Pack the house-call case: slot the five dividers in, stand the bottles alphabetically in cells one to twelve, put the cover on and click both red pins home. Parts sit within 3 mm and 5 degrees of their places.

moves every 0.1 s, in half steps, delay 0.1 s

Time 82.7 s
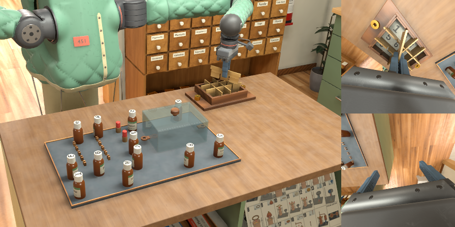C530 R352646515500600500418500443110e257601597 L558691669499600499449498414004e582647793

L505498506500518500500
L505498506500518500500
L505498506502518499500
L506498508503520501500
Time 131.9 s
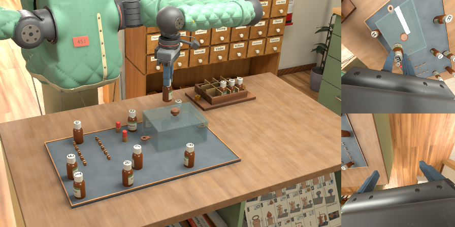C530 R352646515500600500418500443110e256601598 L503663595500600499471499404023e578627695

L565500586e534514590
L565500586
L565500586
L565502586
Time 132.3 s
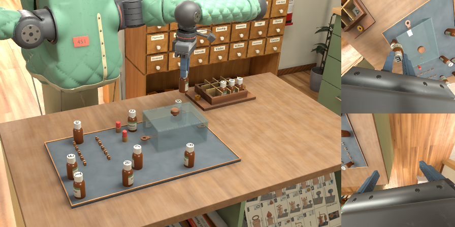C530 R352646515500600500418500443110e256601597 L517664613500600499471499404023e586630717

L565506586e520516601
L565510586
L565512584
L560522580
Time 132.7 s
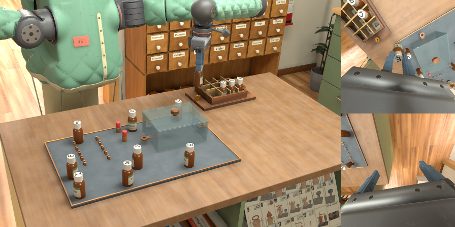C530 R352646515500600500418500443110e256601597 L529666629500600499471499404023e589633735

L558530574
L547532562e499520576
L538530551
L531528543
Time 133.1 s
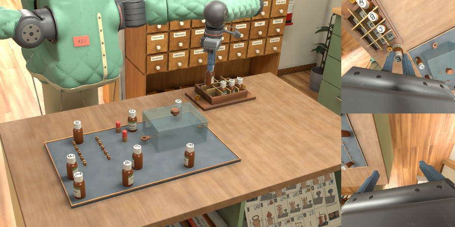C530 R352646515500600500418500443110e256601597 L542673644500600499471499404023e589639760

L529530537
L522528527499500498500
L512526516
L503516507
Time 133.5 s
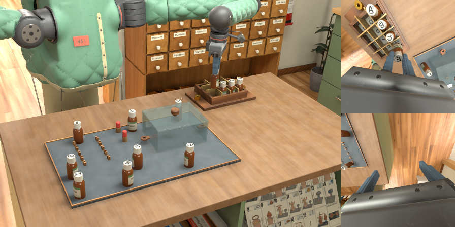C530 R352646515500600500418500443110e257601597 L546680650501600499471499404023e588643768

L501506502
L501500502
L499498503
hold
